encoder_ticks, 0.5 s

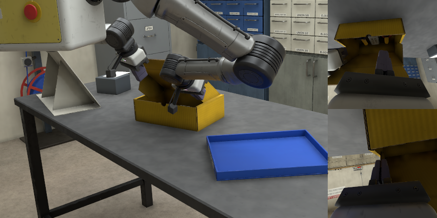R joints 18 55 -60 126 -10 -77 86, 422 -286 119, 75 -21 -63, 26 97 -1, 2. L joints 63 7 -94 114 32 -94 74, 388 -95 187, 48 -14 -87, 48 87 13, 0. Torso joints 445. Base. Camera -908 -695 484, 89 36 -28, 36 -93 -7
2249,2675,1369,3487,1934,1168,3030,2,2761,2128,975,3342,2414,982,2885,0,445,0,0,2048

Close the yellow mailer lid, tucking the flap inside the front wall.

2248,2676,1369,3487,1933,1171,3033,0,2856,2062,994,3243,2747,1014,2411,0,445,0,0,2048
